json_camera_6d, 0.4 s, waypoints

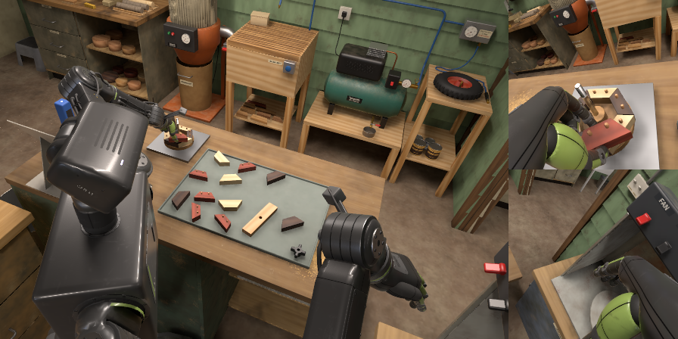R 211 216 620, -7 74 67, 98 -7 19, 96, tips 15 -12 123, 21 106 124, 4 106 125, -13 107 122, -28 104 102. L -322 -137 1468, 19 67 72, 16 71 -69, 14, tips 15 -27 124, 16 -66 125, 7 -45 62, -10 -43 56, -22 -42 51. Base. Camera 991, 7 -74 -67
{"right": {"position": [0.211, 0.216, 0.620], "rotation": [-0.186, -0.671, 0.718, 0.980, -0.073, 0.186], "gripper": 0.096, "thumb": [0.015, -0.012, 0.123], "index": [0.021, 0.106, 0.124], "middle": [0.004, 0.106, 0.125], "ring": [-0.013, 0.107, 0.122], "little": [-0.028, 0.104, 0.102]}, "left": {"position": [-0.322, -0.137, 1.468], "rotation": [0.970, -0.243, -0.026, 0.158, 0.706, -0.691], "gripper": 0.014, "thumb": [0.015, -0.027, 0.124], "index": [0.016, -0.066, 0.125], "middle": [0.007, -0.045, 0.062], "ring": [-0.010, -0.043, 0.056], "little": [-0.022, -0.042, 0.051]}, "base": [0.000, 0.000, 0.000]}

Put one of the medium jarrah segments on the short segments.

{"right": {"position": [0.211, 0.216, 0.620], "rotation": [-0.185, -0.672, 0.717, 0.980, -0.073, 0.185], "gripper": 0.096, "thumb": [0.015, -0.012, 0.123], "index": [0.021, 0.106, 0.124], "middle": [0.004, 0.106, 0.125], "ring": [-0.013, 0.107, 0.122], "little": [-0.028, 0.104, 0.102]}, "left": {"position": [-0.323, -0.134, 1.472], "rotation": [0.969, -0.246, -0.027, 0.160, 0.705, -0.691], "gripper": 0.000, "thumb": [0.017, -0.042, 0.120], "index": [0.018, -0.051, 0.121], "middle": [0.007, -0.045, 0.062], "ring": [-0.010, -0.043, 0.056], "little": [-0.021, -0.041, 0.051]}, "base": [0.000, 0.000, 0.000]}
